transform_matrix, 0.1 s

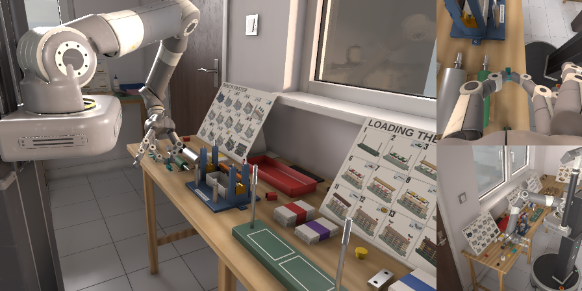R 293 344 54, 14 -67 -73, -97 -26 5, 2, tips 0 -14 175, 30 110 169, 0 11 178, -30 108 170. Base. Camera 236 -723 463, 21 92 -32, 98 -22 2
matrix: 0.221 -0.965 0.140 0.293 -0.693 -0.256 -0.673 0.344 0.686 0.052 -0.726 0.054; gripper: 0.002; thumb: 0.000 -0.014 0.175; index: 0.030 0.110 0.169; middle: 0.000 0.011 0.178; ring: -0.030 0.108 0.170
base: 0.000 0.000 0.000

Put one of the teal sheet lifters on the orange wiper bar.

matrix: 0.220 -0.965 0.140 0.293 -0.692 -0.255 -0.675 0.344 0.687 0.052 -0.725 0.067; gripper: 0.000; thumb: 0.000 0.003 0.167; index: 0.030 0.102 0.174; middle: 0.000 -0.017 0.163; ring: -0.030 0.102 0.173
